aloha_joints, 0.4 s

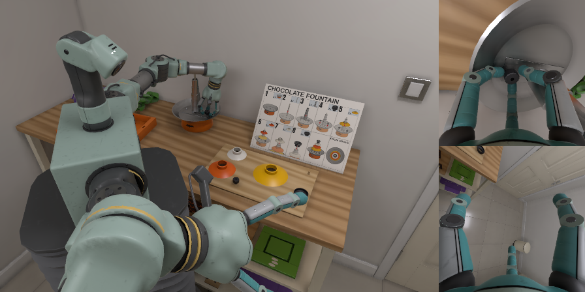R joints 97 116 -36 135 -88 93 -126, 258 -404 446, 80 19 -57, 46 -81 36, 142, tips 0 -82 147, 71 41 147, -71 41 147. L joints 89 64 -101 65 120 -110 41, 461 598 91, -19 17 -97, -98 -8 18, 26, tips 0 22 147, 17 -14 146, -17 -9 144. Torso joints 414. Camera 103 -636 820, 26 76 -59, 95 -32 0
[1.553, 1.111, -1.755, 1.129, 2.099, -1.921, 0.717, 0.18, 0.000, 0.022, 0.147, 0.017, -0.014, 0.146, -0.017, -0.009, 0.144, 1.688, 2.017, -0.633, 2.362, -1.541, 1.623, -2.197, 1.00, 0.000, -0.082, 0.147, 0.071, 0.041, 0.147, -0.071, 0.041, 0.147, 0.414]

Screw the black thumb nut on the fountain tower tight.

[1.632, 1.095, -1.900, 1.120, 2.134, -1.856, 1.536, 0.19, 0.000, 0.023, 0.147, 0.016, -0.015, 0.145, -0.017, -0.009, 0.144, 1.686, 2.015, -0.629, 2.361, -1.542, 1.625, -2.196, 1.00, 0.000, -0.082, 0.147, 0.071, 0.041, 0.147, -0.071, 0.041, 0.147, 0.414]
